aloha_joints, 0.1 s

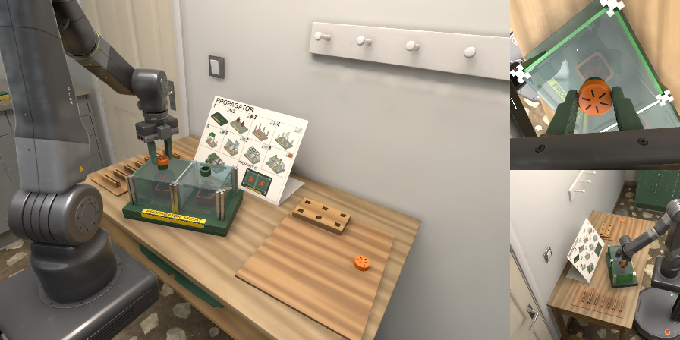R joints -31 19 108 0 53 -53, 394 125 173, 0 0 -100, 99 -10 0, 39. Torso joints 488. Base. Camera -89 -568 600, 71 50 -50, 60 -80 4
[-0.540, 0.325, 1.886, 0.000, 0.926, -0.927, 0.35, 0.488, 0.000, 0.000, 0.000]

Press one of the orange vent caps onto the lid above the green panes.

[-0.540, 0.336, 1.891, 0.000, 0.909, -0.927, 0.26, 0.488, 0.000, 0.000, 0.000]
